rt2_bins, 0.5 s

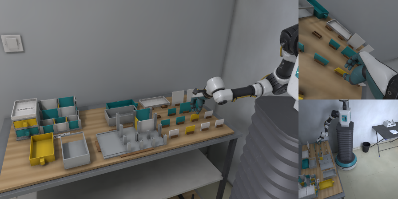R 279 -457 81, 0 0 -100, 41 -91 0, 16, tips 15 31 124, 24 63 125, 6 62 125, -10 40 66, -21 39 59. Base. Camera 535 656 692, 1 -90 -44, -100 -3 3

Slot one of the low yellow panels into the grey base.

0 130 128 108 127 128 128 237 128 132 128 128 126 128 128 124 128 128 128 128 128 128 128 128 128 128
